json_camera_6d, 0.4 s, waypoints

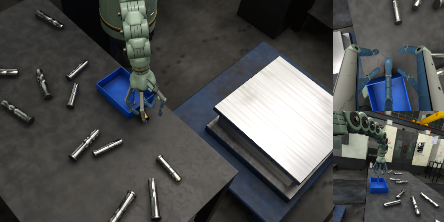R -78 -2 1490, 6 72 69, -93 -22 31, 75, tips 0 -56 191, 53 -17 191, 21 28 191, 24 -33 135, -32 -10 191. Camera 1330, 9 -55 -83
{"arm": {"position": [-0.078, -0.002, 1.490], "rotation": [-0.371, 0.656, -0.657, -0.927, -0.218, 0.306], "gripper": 0.075, "thumb": [0.000, -0.056, 0.191], "index": [0.053, -0.017, 0.191], "middle": [0.021, 0.028, 0.191], "ring": [0.024, -0.033, 0.135], "little": [-0.032, -0.010, 0.191]}}

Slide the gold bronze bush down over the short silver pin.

{"arm": {"position": [-0.079, 0.005, 1.502], "rotation": [-0.365, 0.659, -0.658, -0.929, -0.215, 0.301], "gripper": 0.075, "thumb": [0.000, -0.056, 0.191], "index": [0.053, -0.017, 0.191], "middle": [0.020, 0.028, 0.191], "ring": [0.024, -0.033, 0.125], "little": [-0.032, -0.011, 0.191]}}
